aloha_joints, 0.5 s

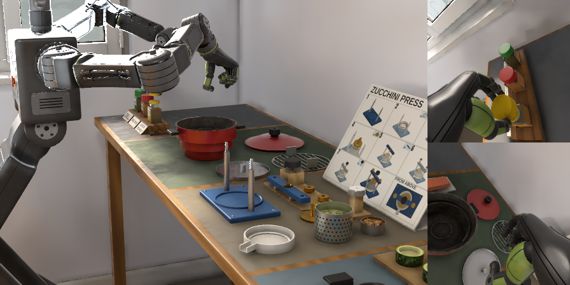R joints 95 56 -77 111 -101 73 -146, 498 -194 235, 0 1 -100, 92 38 0, 30, tips 16 16 107, 16 78 107, 6 43 75, -10 40 66, -21 39 59. L joints 116 42 -124 100 95 -107 161, 443 319 151, 1 0 -100, 35 -94 0, 39, tips 15 -19 124, 24 -73 126, 6 -71 126, -11 -43 56, -22 -42 51. Torso joints 434. Base. Camera -197 -1999 611, 34 90 -27, 94 -35 -1
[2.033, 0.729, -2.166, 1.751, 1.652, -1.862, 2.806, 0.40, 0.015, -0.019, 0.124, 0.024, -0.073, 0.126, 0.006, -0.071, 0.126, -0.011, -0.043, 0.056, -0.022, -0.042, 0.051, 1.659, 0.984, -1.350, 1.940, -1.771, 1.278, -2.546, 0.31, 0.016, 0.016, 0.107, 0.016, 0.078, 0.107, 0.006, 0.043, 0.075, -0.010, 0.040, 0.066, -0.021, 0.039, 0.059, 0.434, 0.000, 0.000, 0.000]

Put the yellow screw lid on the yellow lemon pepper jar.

[2.031, 0.782, -2.174, 1.895, 1.569, -1.794, 2.957, 0.25, 0.016, -0.031, 0.122, 0.023, -0.065, 0.125, 0.006, -0.066, 0.124, -0.011, -0.043, 0.056, -0.022, -0.041, 0.051, 1.659, 0.983, -1.350, 1.939, -1.771, 1.278, -2.547, 0.31, 0.016, 0.015, 0.107, 0.016, 0.078, 0.107, 0.006, 0.043, 0.075, -0.010, 0.040, 0.065, -0.022, 0.039, 0.058, 0.434, 0.000, 0.000, 0.000]
